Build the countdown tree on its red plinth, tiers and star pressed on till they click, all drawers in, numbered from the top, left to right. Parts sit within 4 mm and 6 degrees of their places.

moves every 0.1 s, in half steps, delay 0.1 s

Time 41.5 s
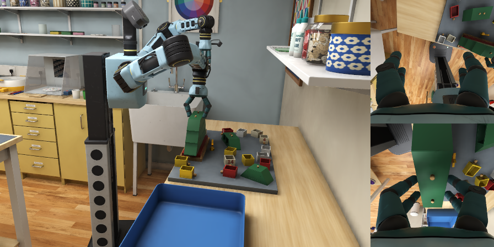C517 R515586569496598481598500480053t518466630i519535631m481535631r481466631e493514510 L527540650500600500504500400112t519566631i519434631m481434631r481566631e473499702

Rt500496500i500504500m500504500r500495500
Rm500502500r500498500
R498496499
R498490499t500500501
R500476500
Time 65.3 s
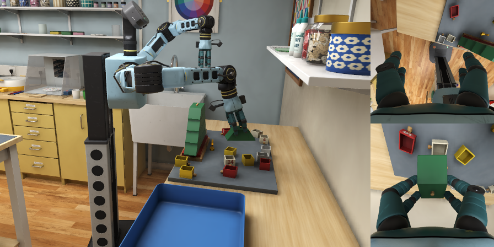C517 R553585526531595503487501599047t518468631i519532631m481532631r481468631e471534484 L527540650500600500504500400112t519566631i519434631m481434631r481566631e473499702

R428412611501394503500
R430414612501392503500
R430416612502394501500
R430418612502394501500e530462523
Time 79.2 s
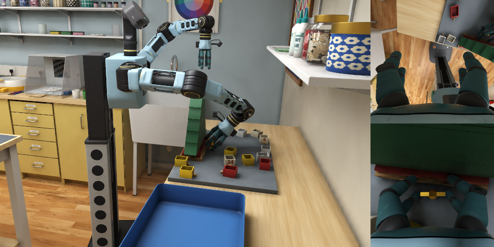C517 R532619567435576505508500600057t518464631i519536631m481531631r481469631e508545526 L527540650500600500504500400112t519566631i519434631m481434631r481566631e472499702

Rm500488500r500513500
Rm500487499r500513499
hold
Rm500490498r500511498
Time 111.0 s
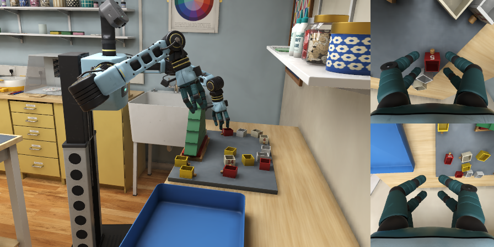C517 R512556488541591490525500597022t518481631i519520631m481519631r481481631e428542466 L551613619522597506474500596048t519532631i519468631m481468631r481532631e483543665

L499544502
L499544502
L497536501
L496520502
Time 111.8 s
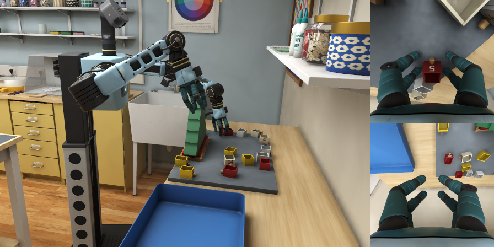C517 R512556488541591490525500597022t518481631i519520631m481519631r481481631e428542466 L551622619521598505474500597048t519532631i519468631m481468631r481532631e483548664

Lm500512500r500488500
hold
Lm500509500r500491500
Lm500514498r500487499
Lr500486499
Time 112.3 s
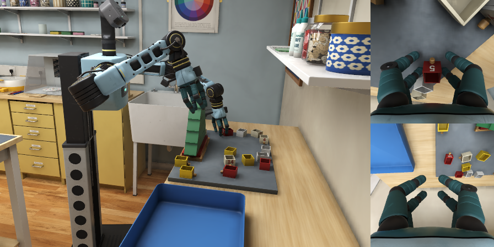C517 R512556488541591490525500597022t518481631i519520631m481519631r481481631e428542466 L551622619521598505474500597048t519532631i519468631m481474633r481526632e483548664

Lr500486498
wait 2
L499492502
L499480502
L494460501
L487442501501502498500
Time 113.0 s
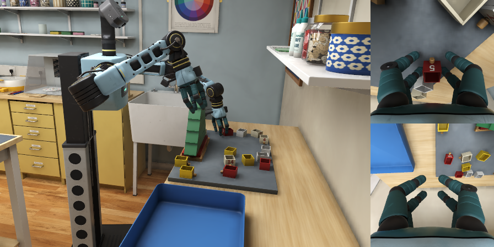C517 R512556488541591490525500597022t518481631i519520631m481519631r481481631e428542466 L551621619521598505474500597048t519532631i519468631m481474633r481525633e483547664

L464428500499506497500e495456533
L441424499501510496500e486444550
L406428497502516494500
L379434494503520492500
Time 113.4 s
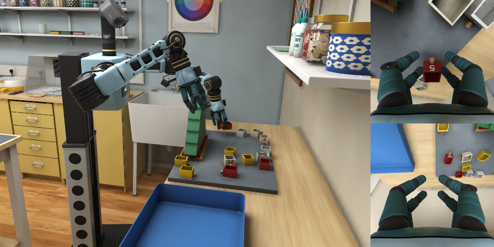C517 R512556488541591490525500597022t518481631i519520631m481519631r481481631e428542466 L547611618523597505477500597048t519532631i519468631m481474633r481525633e482541669

L360440490501524491500
L350444484501526491500
L345448476501526491500e471460548
L347452465501528491500e478458526
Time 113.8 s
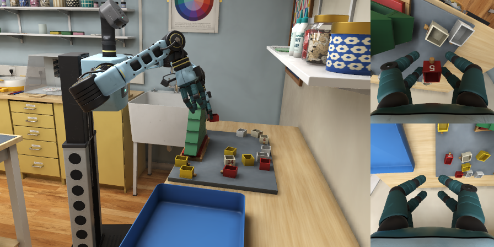C517 R512556488541591490525500597022t518481631i519520631m481519631r481481631e428543466 L528601617529596503489501599048t519532631i519468631m481474633r481525633e476533682

L354458448501528491500
L363464432501530491500
L378472409500534493500
L394482393498536492500
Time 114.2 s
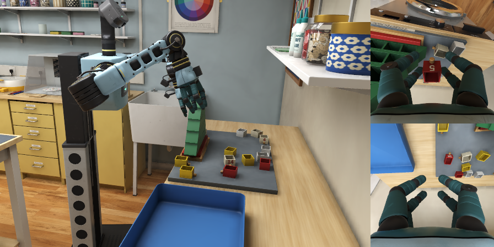C517 R512556488541591490525500597022t518481631i519520631m481519631r481481631e428542466 L504593609535594498504500600048t519532631i519468631m481474633r481525633e474527684

L415492376498538492500
L435498370497538493500e532492387
L457502380496534495500e524498396
L477504401496528495500
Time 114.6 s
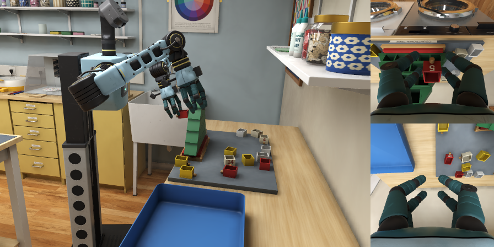C517 R512556488541591489525500597022t518481631i519520631m481519631r481481631e428542466 L490591590539592491524499597048t519532631i519468631m481474633r481525633e479524669

L495504432
L505502460497512498500
L507500483
hold
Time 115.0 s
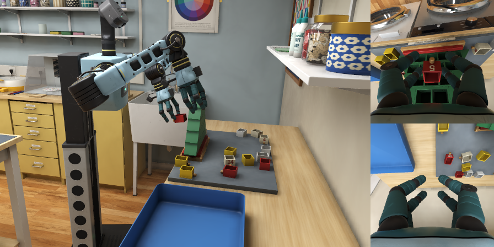C517 R512556488541591490525500597022t518481631i519520631m481519631r481481631e428542466 L488592577539591486535500594048t519532631i519468631m481474633r481525633e481524658

hold
hold
hold
hold
hold
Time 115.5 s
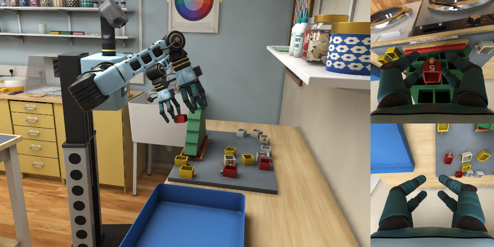C517 R512556488541591490525500597022t518481631i519520631m481519631r481481631e428542466 L489592576539591484537500593048t519532631i519468631m481474633r481525633e481525658

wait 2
L506498499
L514498497501500498500
L519500496
L519500496
L517500497
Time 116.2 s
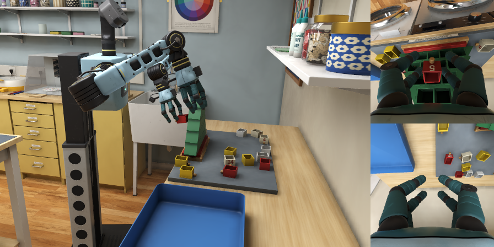C517 R512556488541591490525500597022t518481631i519520631m481519631r481481631e428542466 L491592575539591485537500593048t519532631i519468631m481474633r481525633e481525658

L513498499
L509502504
L507504507
L507504504501496503500
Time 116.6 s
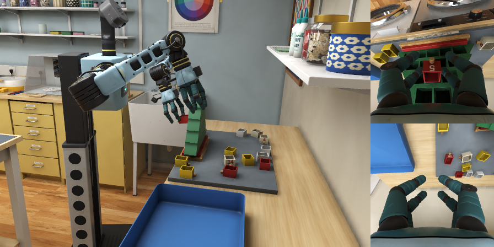C517 R512556488541591490525500597022t518481631i519520631m481519631r481481631e428542466 L494592575539591485537500593048t519532631i519468631m481474633r481525633e481525657

L507498500503494507500
L511490491506488513500
L516484487507482519500
L520484484506480523500
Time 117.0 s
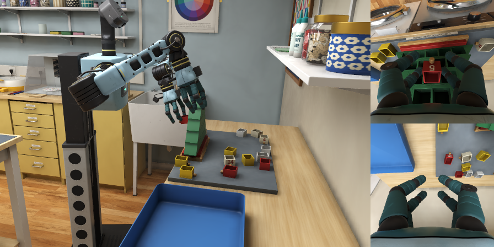C517 R512556488541591490525500597022t518481631i519520631m481519631r481481631e428542466 L495592574536593488533499594048t519532631i519468631m481474633r481525633e482526657

L523484484506480523500
L523488487504484519500
L524490489503488514500
L517494492502492508500
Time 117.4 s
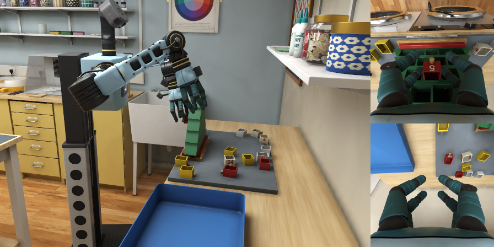C517 R512556488541591490525500597022t518481631i519520631m481519631r481481631e428542466 L499590572525597494523500597048t519532631i519468631m481474633r481525633e482527652

L509496497
hold
hold
hold
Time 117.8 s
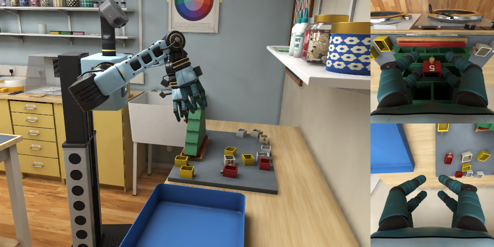C517 R512556488541591490525500597022t518481631i519520631m481519631r481481631e428542466 L501589571522597496521499598048t519532631i519468631m481474633r481525633e482528649

Lm500510498r500490498
Lm500504499r500497499
Lt500501500i500499500m500499500r500501500
Lt500504500i500496500m500497500r500503500
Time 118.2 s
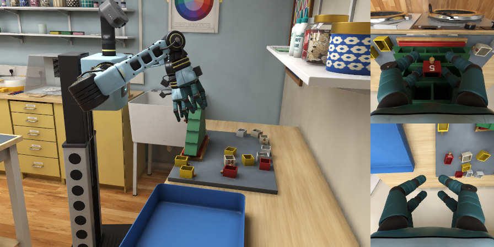C517 R512556488541591490525500597022t518481631i519520631m481519631r481481631e428542466 L501589571522597496521500598048t519532631i519468631m481474633r481526633e482528649

Lt500505500i500495500m500495500r500504500
Lt500501500i500499500
Lm500493499r500506499
Lt500497500i500502500r500507499
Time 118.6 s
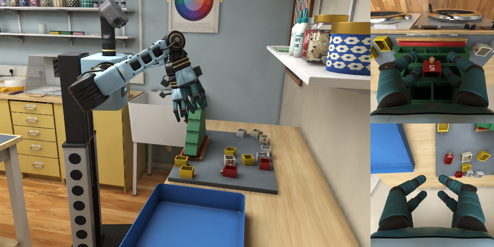C517 R512556488541591490525500597022t518481631i519520631m481519631r481481631e428542466 L501589571522597496521500598054t519535631i519465631m481469633r481530633e482528649

L495500504m500497498r500504498
L487500506m500500499
L476500508m500501499r500499499
L464502514e498490511
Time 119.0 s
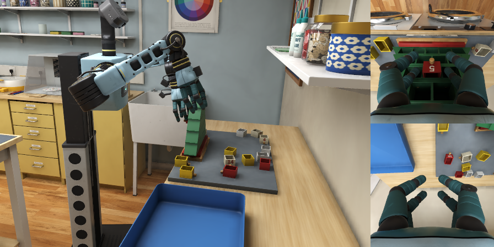C517 R512556488541591490525500597022t518481631i519520631m481519631r481481631e428542466 L500589571522597496521500598051t519533631i519466631m481466632r481534632e482528650

L456506523
L463516538499500497500
L478526548498500496500
L498526547
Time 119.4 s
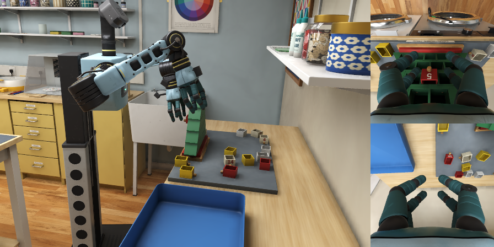C517 R512556488541591490525500597022t518481631i519520631m481519631r481481631e428542466 L494591575524597495521500598050t519533631i519466631m481466631r481534631e482527653

L514522536
L525512519
L530504506501500498500
L527500499
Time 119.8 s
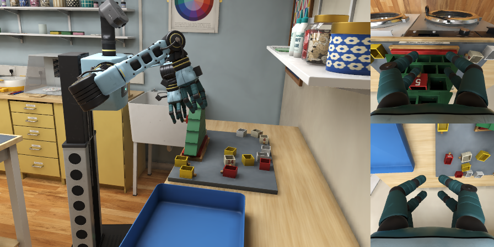C517 R512556488541591490525500597022t518481631i519520631m481519631r481481631e428542466 L497594580524597494521500598050t519533631i519466631m481466631r481534631e482528659

L524498497
L518498498
hold
L504498501
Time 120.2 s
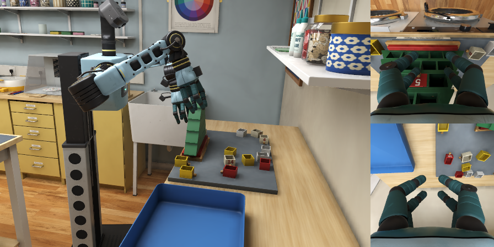C517 R512556488541591490525500597022t518481631i519520631m481519631r481481631e428542466 L501594579525597495521500598050t519533631i519466631m481466631r481534631e482529658

hold
Lm500501500
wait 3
L492500504t500499500i500501500m500501500r500499500
L483500508499498502500t500495499i500507499m500507499r500493499
L471498522499490504500t500491498i500514497m500514497r500486497
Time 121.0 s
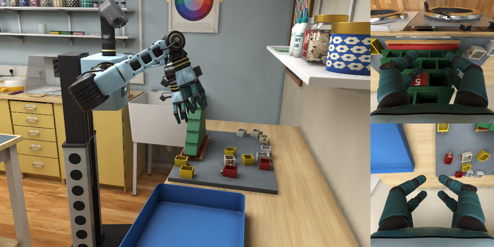C517 R512556488541591490525500597022t518481631i519520631m481519631r481481631e428542466 L501594579525597495521500598050t519533631i519466631m481467631r481534631e482529658

L462496539501480510500t500499500i500501500m500501500r500499500
L464492568501462517500t500503500e492494548
L472492592501446527500t500505501m500493501e487496566
L493494611498428535500
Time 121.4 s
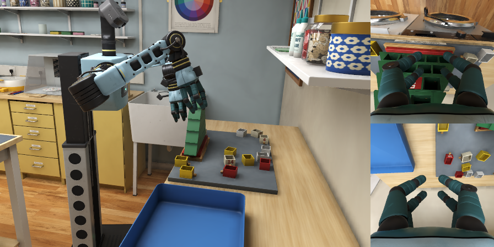C517 R512556488541591490525500597022t518481631i519520631m481519631r481481631e428542466 L496594584522598497512501599041t519529631i519472631m481473631r481528631e482529662

L515500621497416541500
L540508616490408544500
L561518603484406545500
L581528583478406543500
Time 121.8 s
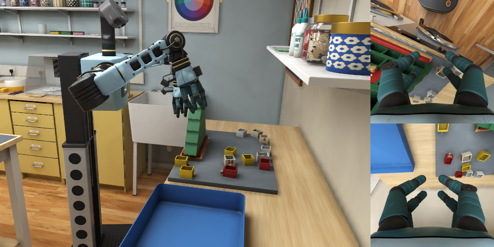C517 R512556488541591490525500597022t518481631i519520631m481519631r481481631e428542466 L497594602502600499470501595047t519532631i519469631m481469631r481531631e478531677

L595538566473408540500e486552543
L602546549469412535500e492552526
Re502498501 L601552536468418527500e494550516
L584556525471432519500
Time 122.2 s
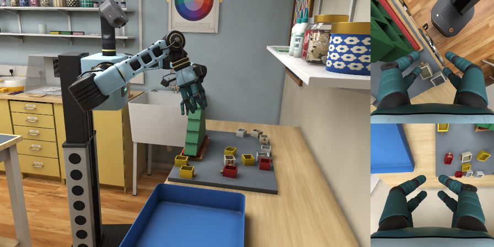C517 R512556488541591490525500597022t518481631i519520631m481519631r481481631e428542466 L511599613483597481426500568047t519532631i519469631m481469631r481531631e476539685

L564554516478448512500
L539542509485466504500
L519530503
L506518502
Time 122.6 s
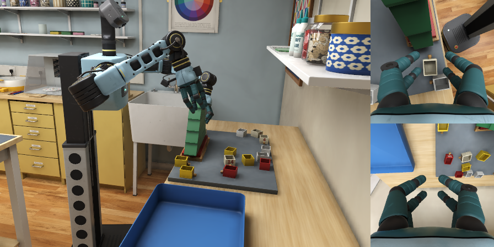C517 R512556488541591490525500597022t518481631i519520631m481519631r481481631e428542466 L523607616482591463408499540047t519532631i519469631m481469631r481531631e475546686

hold
hold
L497500501500500500500
hold
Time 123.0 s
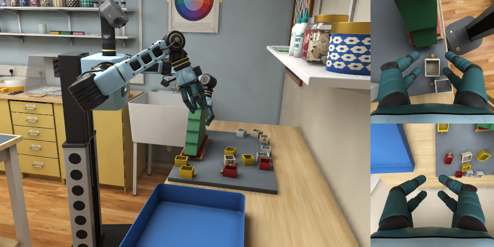C517 R512556488541591490525500597022t518481631i519520631m481519631r481481631e428542466 L524609616484591461407500537047t519532631i519469631m481469631r481531631e475548686

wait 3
L499506502
L496516502
L496534502
L496544502498500499500
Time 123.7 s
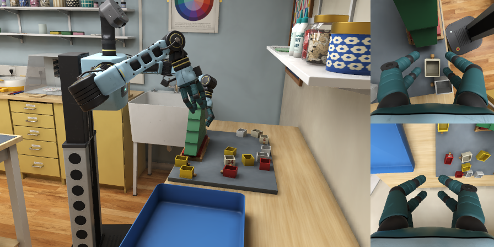C517 R512556488541591490525500597022t518481631i519520631m481519631r481481631e428542466 L524611616484591461407500537047t519532631i519469631m481469631r481531631e475548686

L496544502
L497536501
L497522501
hold
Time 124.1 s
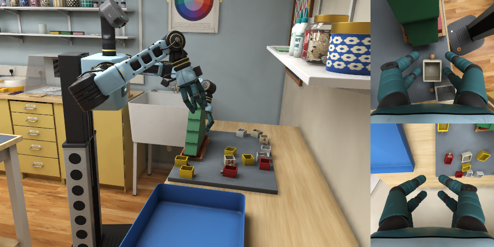C517 R512556488541591490525500597022t518481631i519520631m481519631r481481631e428542466 L524618615484590460407500537047t519532631i519469631m481469631r481531631e475551686

hold
L498500503
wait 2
Lm500512500r500488500
hold
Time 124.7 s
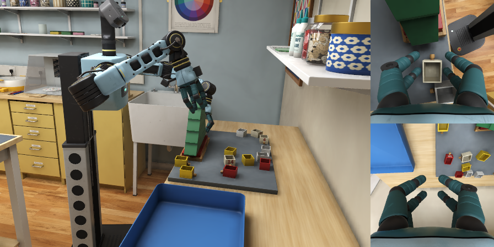C517 R512556488541591490525500597022t518481631i519520631m481519631r481481631e428542466 L524619616484590460407500537047t519532631i519469631m481469631r481531631e475552686

hold
Lm500511500r500490499
Lm500514499r500487498
Lm500514498
Lr500487497
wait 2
L497492501
L497482501
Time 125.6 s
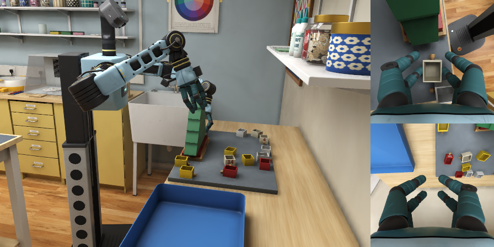C517 R512556488541591490525500597022t518481631i519520631m481519631r481481631e428542466 L524618616484590460407500537047t519532631i519469631m481475633r481526633e475552686

L499462502500498500500
L505446503e501470503
L524436507500494500500
L545434511500488500500
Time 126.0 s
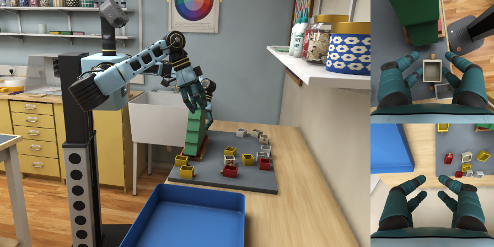C517 R512556488541591490525500597022t518481631i519520631m481519631r481481631e428542466 L524614616485591460407500537047t519532631i519469631m481475633r481526633e475550686

L571448516500482500500
L589464518500478500500
L586486519500478500500
L571502516500482500500
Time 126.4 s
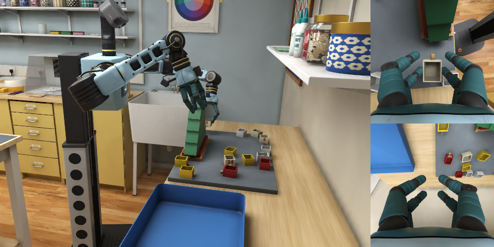C517 R512556488541591490525500597022t518481631i519520631m481519631r481481631e428542466 L534605618488590459404500529047t519532631i519469631m481475633r481526633e477546682

L544512510500488500500
L522516507501492498500
hold
L501508503
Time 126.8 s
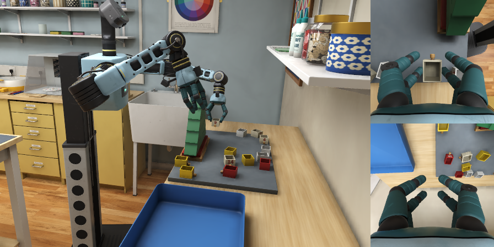C517 R512556488541591490525500597022t518481631i519520631m481519631r481481631e428542466 L544606619490590458402499521047t519532631i519469631m481475633r481526633e480548675

hold
hold
hold
hold
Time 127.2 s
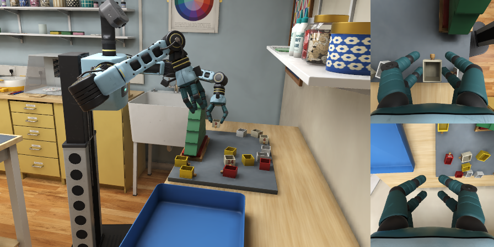C517 R512556488541591490525500597022t518481631i519520631m481519631r481481631e428542466 L544607619491591459402500520047t519532631i519469631m481475633r481526633e480548675

hold
L498506503
L498518503
L499534502
L501546503
L501550503498500499500
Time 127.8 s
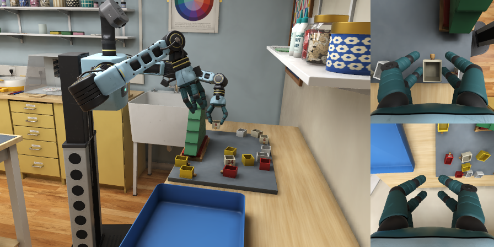C517 R512556488541591490525500597022t518481631i519520631m481519631r481481631e428542466 L544609620491591459402500520047t519532631i519469631m481475633r481526633e480549675

L499544502
L499532502
L498520503e504504491
hold
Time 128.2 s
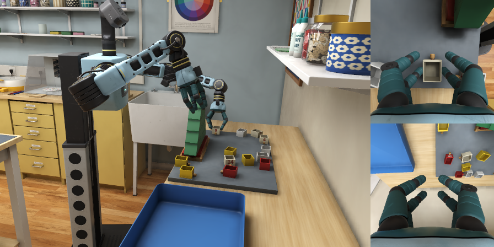C517 R512556488541591490525500597022t518481631i519520631m481519631r481481631e428542466 L545617619491590458402500520047t519532631i519469631m481475633r481526633e480553673

L496502502
hold
hold
hold
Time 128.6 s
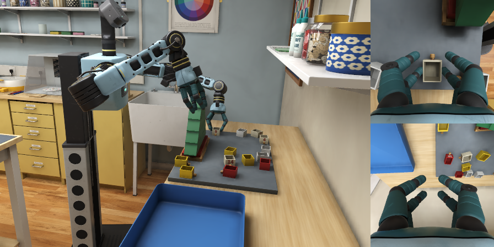C517 R512556488541591490525500597022t518481631i519520631m481519631r481481631e428542466 L545618620491590458402500520047t519532631i519469631m481475633r481526633e480553673

Lm500507499r500493499
Lm500499500r500499500
Lt500502500i500498500m500498500r500502500
Lt500505500i500495500m500496500r500504500
Lt500502500i500498500
Lt500499500
Li500501500m500493499r500506499
Lm500495498r500504498
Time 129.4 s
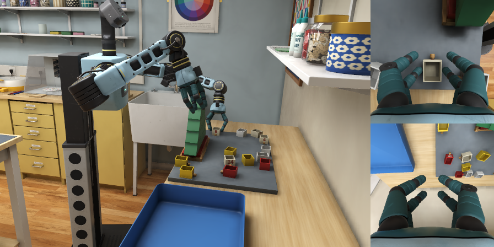C517 R512556488541591490525500597022t518481631i519520631m481519631r481481631e428542466 L545618620491590458402500520051t519534631i519466631m481470633r481530633e480553673

L497494501i500501500m500497498
L497484501r500500499
L497470501503500499500
L497452501508500498500m500501500
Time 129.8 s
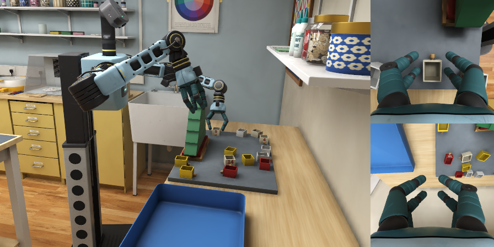C517 R512556488541591490525500597022t518481631i519520631m481519631r481481631e428542466 L545617619491590458402500520050t519533631i519467631m481467631r481533631e480553673

L496446495519500496500
L493446488539500492500
L490462479558500488500
L488482471578500485500
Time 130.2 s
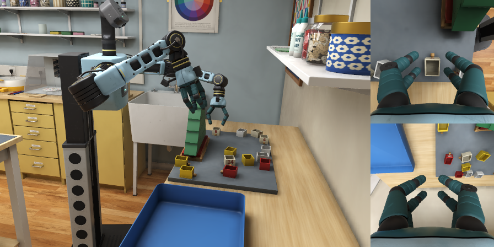C517 R512556488541591489525500597022t518481631i519520631m481519631r481481631e428542466 L544609619494595470402500520050t519533631i519467631m481467631r481533631e481547673

L489502469583500483500e517456384
L493516474576500483500
L495522482555500486500
L496522492533500491500
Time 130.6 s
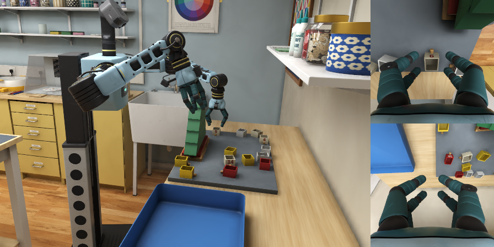C517 R512557488541591490525500597022t518481631i519520631m481519631r481481631e428542466 L543610615502599512402499520049t519533631i519467631m481467631r481533631e484540658

L496518499
hold
hold
hold
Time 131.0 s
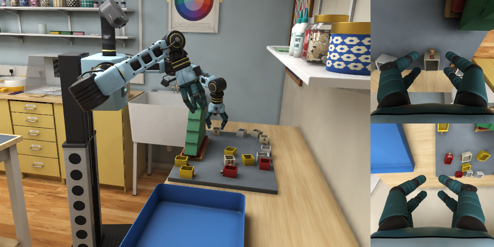C517 R512556488541591489525500597022t518481631i519520631m481519631r481481631e428542466 L543613614505598522402500520049t519533631i519467631m481467631r481533631e484541651

L497500501
hold
hold
hold
L496508502500502500500i500501500r500499500
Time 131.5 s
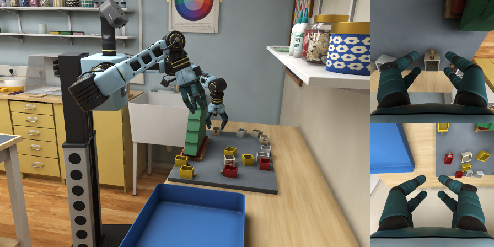C517 R512556488541591490525500597022t518481631i519520631m481519631r481481631e428542466 L543613614505598522402500520049t519533631i519467631m481467631r481533631e484541651

L497516501
L497532501
L497544501500502500500
L499544502
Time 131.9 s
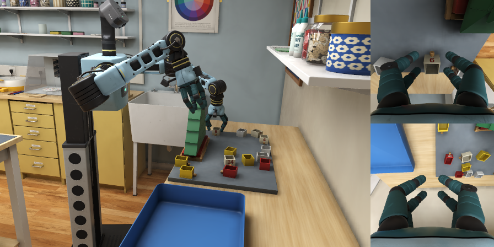C517 R512556488541591490525500597022t518481631i519520631m481519631r481481631e428542466 L543616614505597522402500521049t519533631i519467631m481467631r481532631e484542651

L499536502
L496522502
L496510502
hold
